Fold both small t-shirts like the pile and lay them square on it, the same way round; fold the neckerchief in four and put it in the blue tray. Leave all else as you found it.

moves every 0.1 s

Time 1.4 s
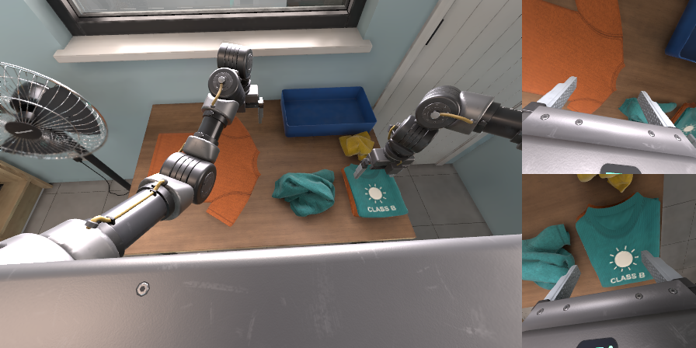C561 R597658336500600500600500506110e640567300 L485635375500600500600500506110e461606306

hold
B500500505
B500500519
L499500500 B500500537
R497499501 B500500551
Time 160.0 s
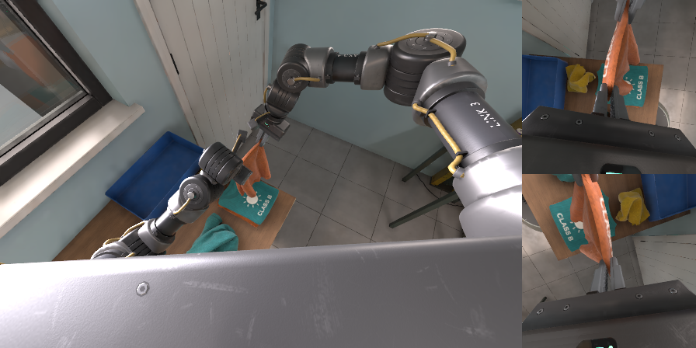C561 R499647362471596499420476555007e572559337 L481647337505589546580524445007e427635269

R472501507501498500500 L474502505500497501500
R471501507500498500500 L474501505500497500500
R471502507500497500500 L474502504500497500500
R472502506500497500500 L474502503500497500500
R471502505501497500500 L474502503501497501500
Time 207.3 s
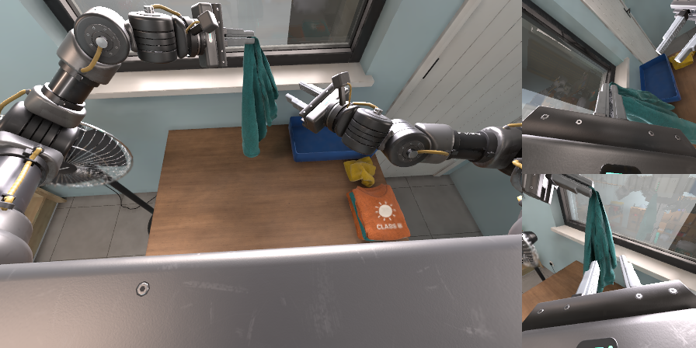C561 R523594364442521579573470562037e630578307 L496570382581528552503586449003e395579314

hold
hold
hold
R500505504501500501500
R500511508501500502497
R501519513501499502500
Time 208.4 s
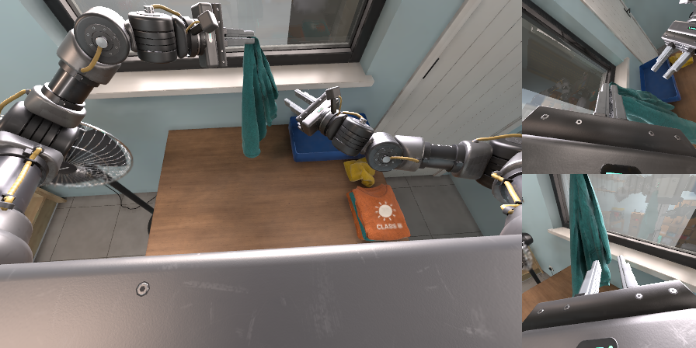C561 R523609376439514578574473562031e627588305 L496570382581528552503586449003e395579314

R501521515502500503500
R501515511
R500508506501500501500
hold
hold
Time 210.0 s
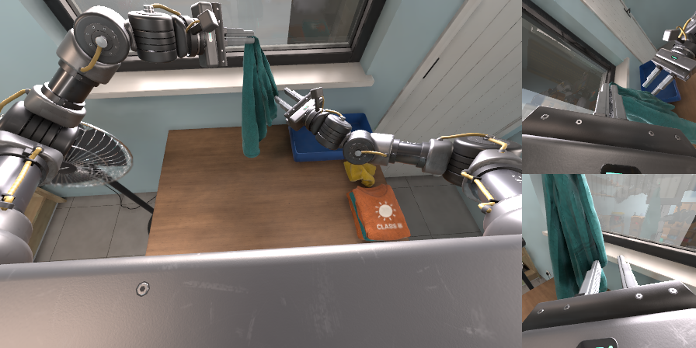C561 R516616388439510578575474561031e616593310 L496570382581528552503586449003e395579314

R487499510
R489498510e489496510
R490497511
R491493510
R493490508
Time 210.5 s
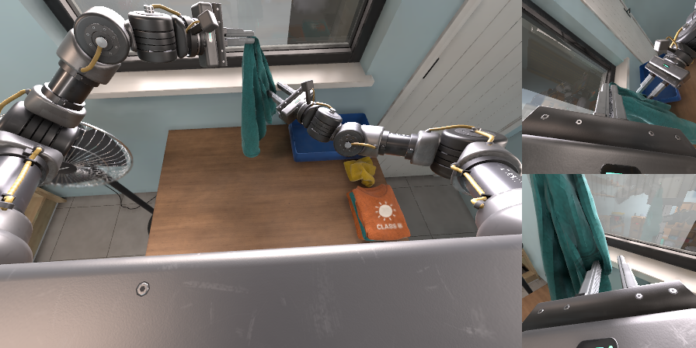C561 R511615393439510579575474561031e611592314 L496570382581528552504586449003e395579314

R495487506
R496487504
R497490502
R499494500
R500496500
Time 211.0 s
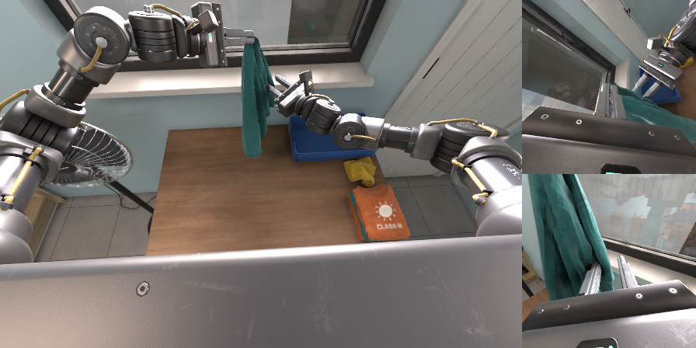C561 R509610395439510579575474561031e610590316 L496570382581528552504586449003e395579314

hold
hold
hold
hold
hold
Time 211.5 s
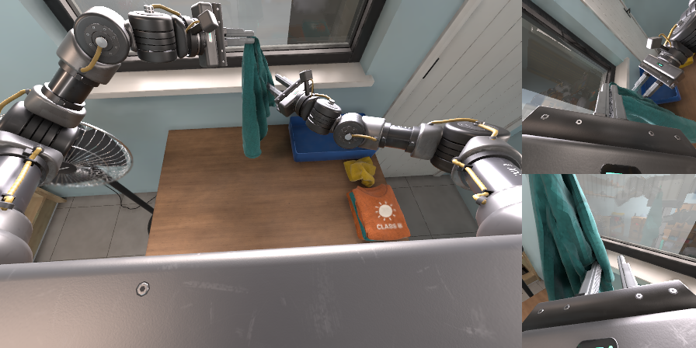C561 R509609395439510579575474561031e610590317 L496570382581528552504586449003e395579314

hold
hold
hold
hold
hold
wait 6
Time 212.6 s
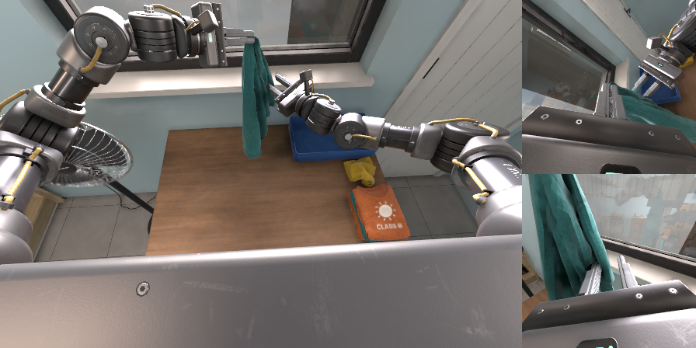C561 R509609395439510579575474561031e610590317 L496570382581528552504586449003e395579314

R500498502
R500497504
R500494506
R499493507
R499491507
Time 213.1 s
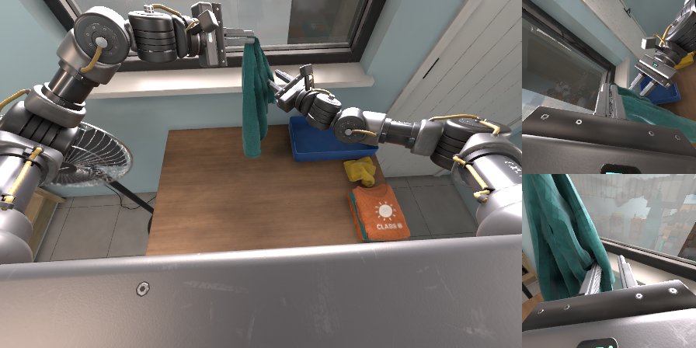C561 R509607398439510579575474561031e609588318 L496570382581528552504586449003e395579314

R499491506
R499489504
R499488503
R498487502
R498488501
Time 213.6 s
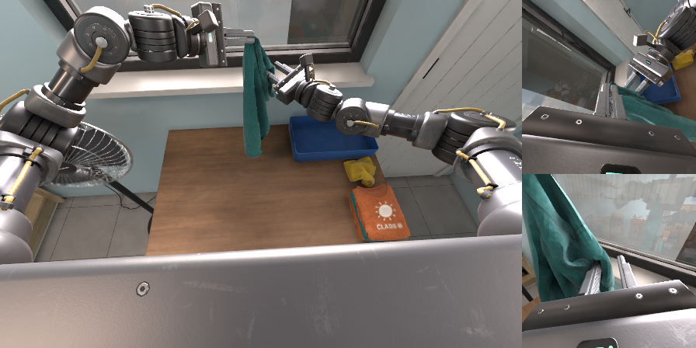C561 R509601400439510579575474561031e609585319 L496570382581528552504586449003e395579314

R498490500
R498493500
hold
hold
hold
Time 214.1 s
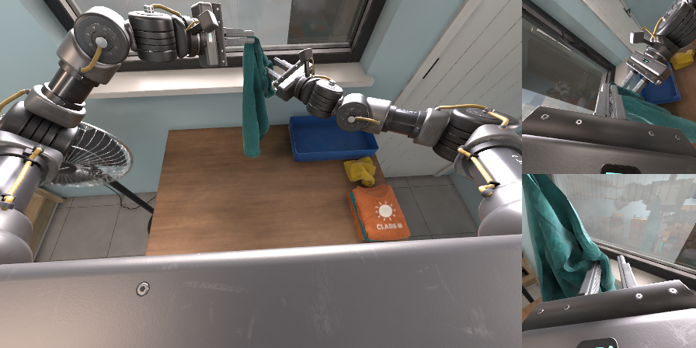C561 R508599400439510579575474561031e609584320 L496570382581528552504586449003e395579314

hold
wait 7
R500499499
R501500498e502496501
R503502496
R506505492
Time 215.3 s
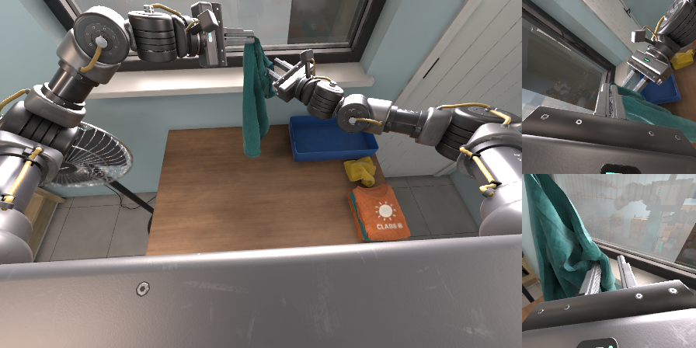C561 R509600398439510579575474561031e610583320 L496570382581528552504586449003e395579314

R508506487
R511506483
R513505481500499500500
R516501480498495499500
R517496479496490498497
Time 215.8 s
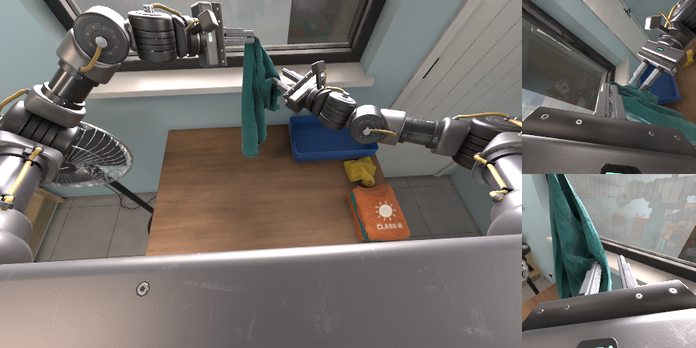C561 R515601390436512576572475565031e617584315 L496570382581528552504586449003e395579314

R518491480495486498500
R517488481495484498500
R513486486494484498500
R507485491494484497500
R502486497494484497500e505471505
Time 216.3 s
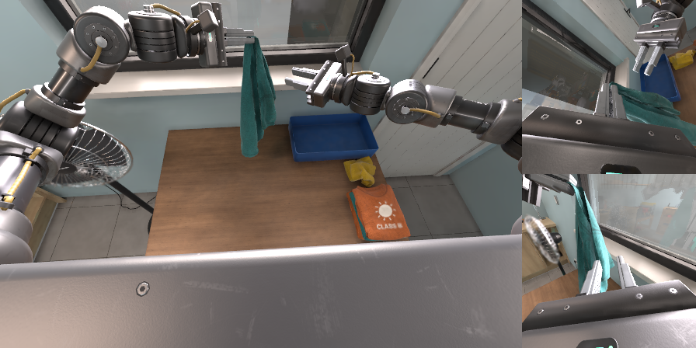C561 R521595383419521555551479583028e629571311 L496570383581528552503586449003e394579314

R500487500494483497500
R499488501494483497500
R499487501494484497500
R498487502494485498500
R497487502494484498500
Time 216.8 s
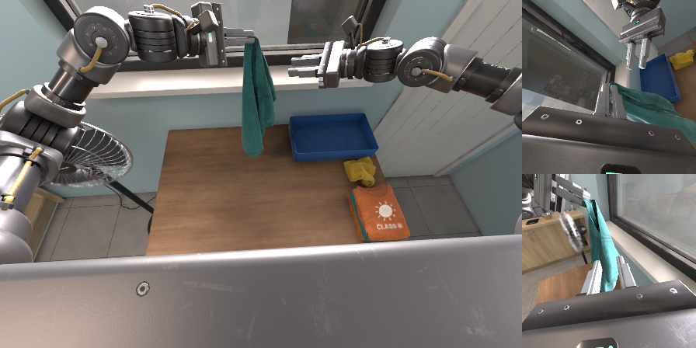C561 R521589383408529528525487596028e628560315 L496570382581528552503586449003e394579314

R495487503494484497500
R494488504495485497500
R493489505496487498500
R494491504496489498500
R496494503497493498500
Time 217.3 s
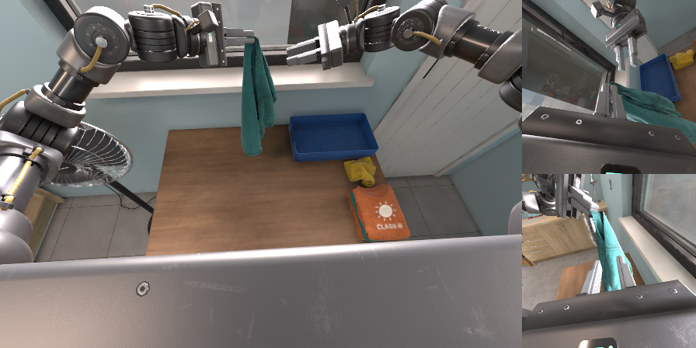C561 R518584385406534504502494600028e618552323 L496570382581528552504586449003e395579314

R497496502498496499500
hold
R499499500500499500500
hold
hold
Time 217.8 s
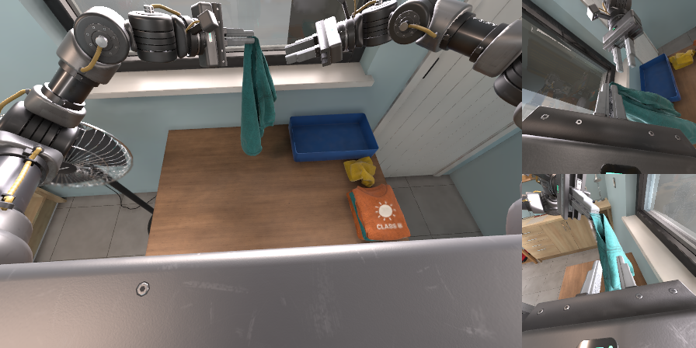C561 R518583386406534501499496600028e615550325 L496570382581528552503586449003e395579314

hold
hold
hold
hold
R499501500500500500497
R497503500
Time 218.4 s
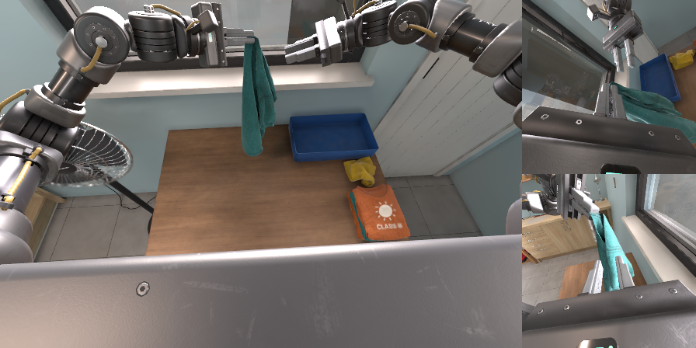C561 R517583386406534501499496600025e615550325 L496570382581528552503586449003e395579314

R493505500
R490507500
R487508501
R487508501500500500497
R488508501
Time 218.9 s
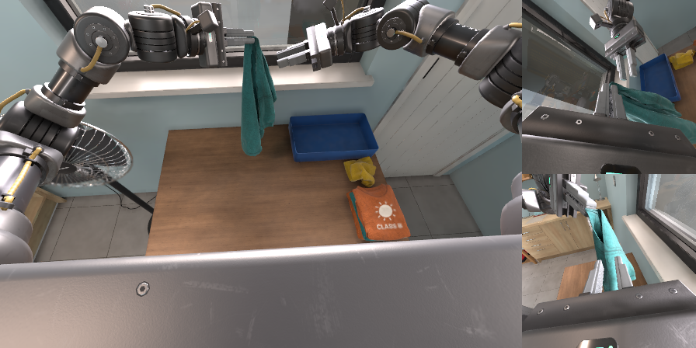C561 R512587386406534501499496600022e611553327 L496570382581528552504586449003e395579314

R488507500
R487507500
R487507500
R487507500
R488507500
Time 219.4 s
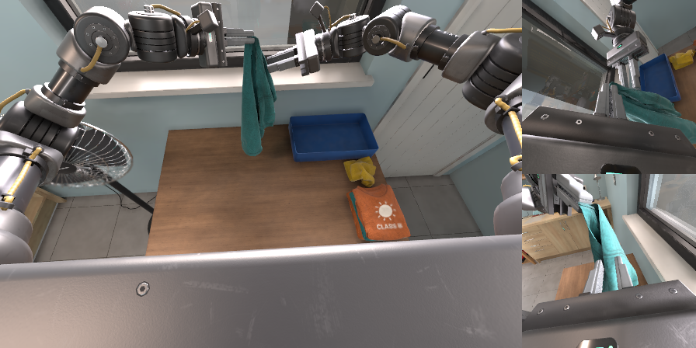C561 R505591386406534501499496600022e607555329 L496570382581528552504586449003e395579314

R491505500
R494503500
hold
hold
hold
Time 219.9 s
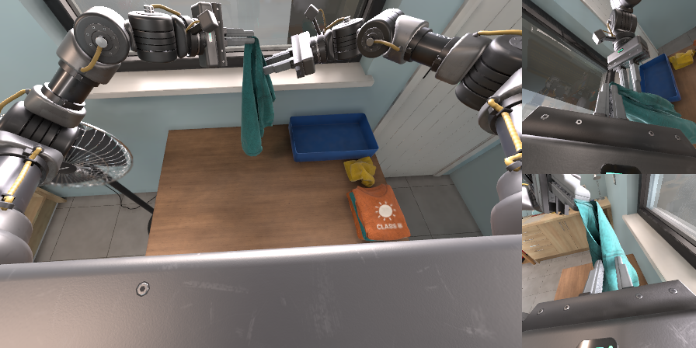C561 R503592386406534501499496600022e605557330 L496570382581528552503586449003e395579314

hold
hold
hold
hold
hold
hold
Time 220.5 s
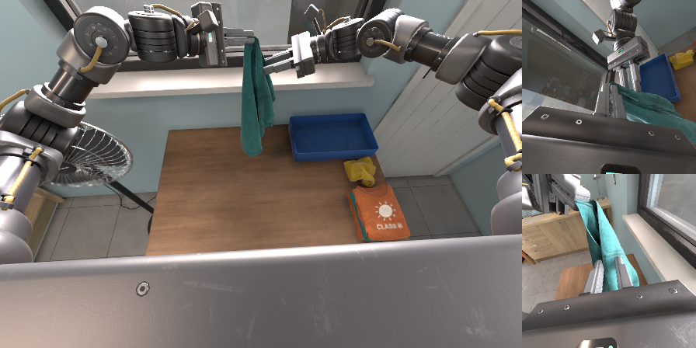C561 R503592386406534501499496600022e605557330 L496570382581528552504586449003e395579314

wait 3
R498501500
R497501500
R497501499
R498501499500500500495
R498501498
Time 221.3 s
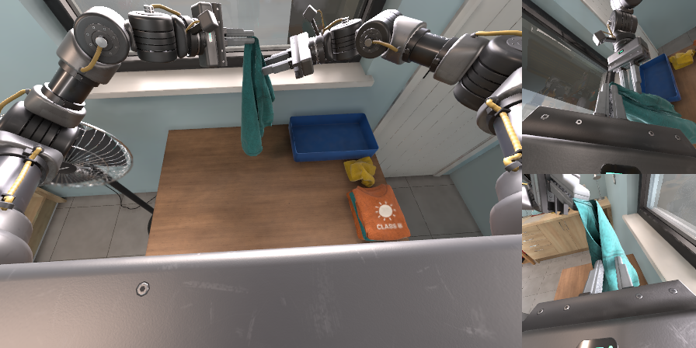C561 R502593386406534501499496600022e604557330 L496570382581528552504586449003e395579314

R498500498500500500490
hold
R500500498500500500497
hold
R500500498500500500497
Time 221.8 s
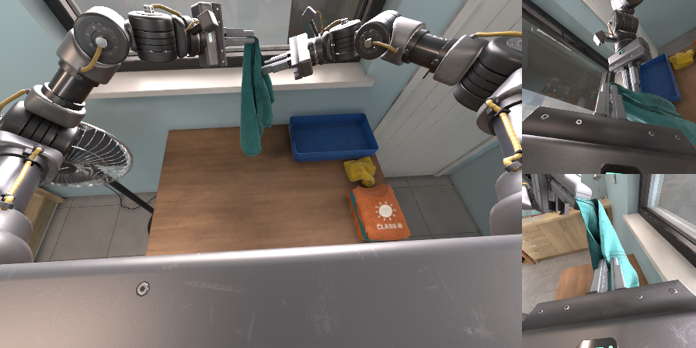C561 R502593386406534501499496600008e604557330 L496570382581528552504586449003e395579314

hold
R500500498500500500504
R500500499
R500500499500500500495
hold
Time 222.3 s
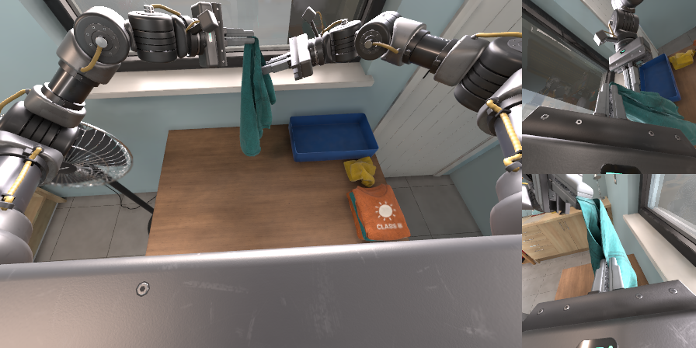C561 R502593385406534501499496600004e605557330 L496570382581528552503586449003e395579314

hold
hold
hold
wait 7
R502498501500500499500
R506497501500500497500e502487501
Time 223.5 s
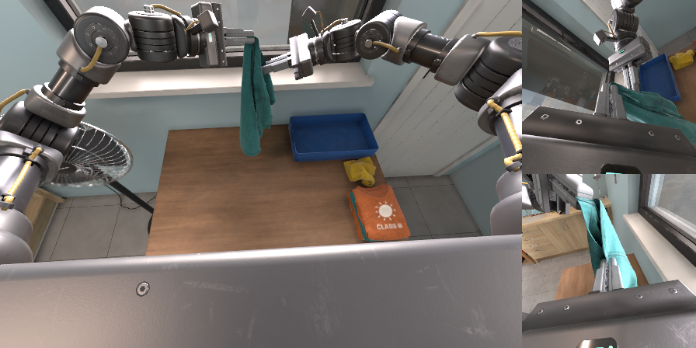C561 R502592385406535501499496600003e605557330 L496570382581528552504586449003e395579314

R511494502500500493500e502479501
R515491502501500491500e504475500
R517487503501500489500
R518487503500500489500
R517483503500500490500
